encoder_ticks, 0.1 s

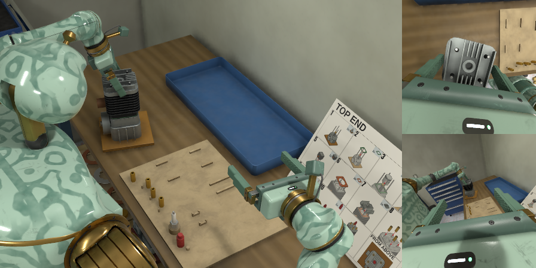R joints 25 51 5 122 -76 73 -57, 423 -200 389, 24 97 -7, 97 -24 -9, 110. L joints 64 77 -51 92 114 -90 -168, 512 472 199, 32 -16 -94, -45 -89 0, 110. Torso joints 311. Base. Camera -153 -722 1109, 49 60 -64, 77 -64 -1
2336,2627,2108,3437,1178,2878,1402,110,2772,2919,1466,3097,3346,1028,136,110,311,0,0,2048

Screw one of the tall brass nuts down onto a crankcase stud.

2335,2627,2109,3437,1178,2879,1401,110,2816,2918,1471,3115,3362,961,245,110,311,0,0,2048
